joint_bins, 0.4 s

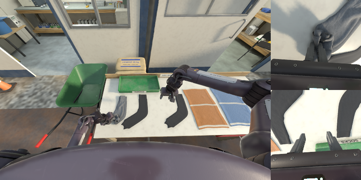R joints 77 48 -98 94 -69 -13 136, 493 -237 1018, 9 0 -100, 4 100 0, 55. L joints -15 15 2 89 -50 -44 -97, 379 192 838, 23 -34 -91, 51 -76 42, 8. Torso joints 936. Base. Head 0 54. Camera 127 -1 1637, 58 0 -81, 0 -100 0

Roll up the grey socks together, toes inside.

128 128 128 128 128 128 128 128 137 122 123 140 117 82 146 18 128 128 128 128 128 128
